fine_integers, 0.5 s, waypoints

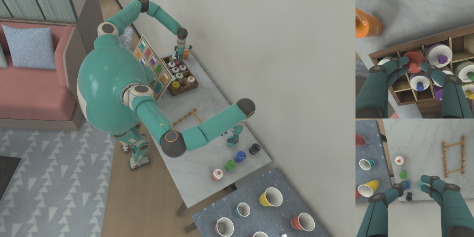R 334 -542 1108, -1 0 -100, 0 100 0, 25, tips 0 -21 145, 12 20 147, -12 20 147. L 500 201 866, 2 1 -100, -31 -95 -1, 25, tips 0 22 145, 12 -20 146, -12 -20 146. Base. Camera -145 -795 1970, 31 43 -85, 88 -46 9
33383,-54236,110827,5,-31279,-3,2459,0,-2126,14534,1152,2043,14668,-1151,2044,14668,50003,20110,86621,-30937,4903,-329,2525,0,2212,14491,1151,-2003,14624,-1152,-2043,14594,0,0,0

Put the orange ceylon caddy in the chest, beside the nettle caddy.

33387,-54233,110845,7,-31282,-3,2457,0,-2178,14475,1151,2084,14694,-1152,2084,14695,52420,22156,90768,-31261,1236,-319,2542,0,2214,14539,1152,-1992,14620,-1151,-2074,14690,0,-13,0
